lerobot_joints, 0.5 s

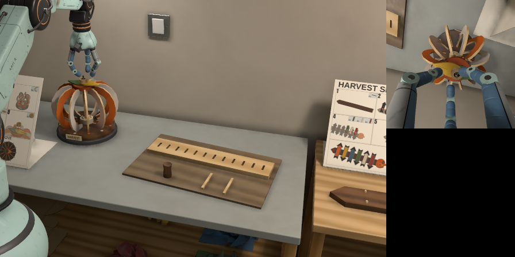R joints -5 46 52 -1 76 -71, 651 51 246, 2 -1 -100, 25 97 -1, 37, tips 0 -26 146, 23 13 147, -23 13 146. Torso joints 307. Base. Camera -774 -700 831, 86 22 -45, 26 -97 3
{"j1.pos": -4.8, "j2.pos": 45.9, "j3.pos": 51.9, "j4.pos": -1.4, "j5.pos": 75.6, "j6.pos": -70.6, "grip.pos": 26, "thumb_x.pos": 0.0, "thumb_y.pos": -26.5, "thumb_z.pos": 146.3, "index_x.pos": 23.1, "index_y.pos": 13.2, "index_z.pos": 146.7, "middle_x.pos": -23.4, "middle_y.pos": 13.5, "middle_z.pos": 146.3, "t1.pos": 307.2, "forward.pos": 0.0, "left.pos": 0.0, "turn_left.pos": 0.0}

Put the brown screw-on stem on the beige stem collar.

{"j1.pos": 3.5, "j2.pos": 36.9, "j3.pos": 72.1, "j4.pos": -0.3, "j5.pos": 64.7, "j6.pos": -83.8, "grip.pos": 24, "thumb_x.pos": 0.0, "thumb_y.pos": -25.5, "thumb_z.pos": 147.1, "index_x.pos": 22.3, "index_y.pos": 12.7, "index_z.pos": 146.8, "middle_x.pos": -22.0, "middle_y.pos": 12.9, "middle_z.pos": 146.5, "t1.pos": 307.2, "forward.pos": 0.0, "left.pos": -0.1, "turn_left.pos": 0.0}
